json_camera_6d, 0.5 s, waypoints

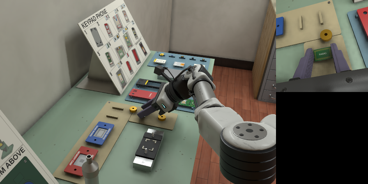R 19 62 919, -70 46 54, 31 -50 81, 35. Base. Camera 563, 1 -85 -53
{"arm": {"position": [0.019, 0.062, 0.919], "rotation": [-0.642, -0.738, -0.208, 0.307, -0.496, 0.812], "gripper": 0.035}, "base": [0.000, 0.000, 0.000]}

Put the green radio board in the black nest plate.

{"arm": {"position": [0.019, 0.046, 0.904], "rotation": [-0.642, -0.738, -0.208, 0.307, -0.496, 0.812], "gripper": 0.022}, "base": [0.000, 0.000, 0.000]}
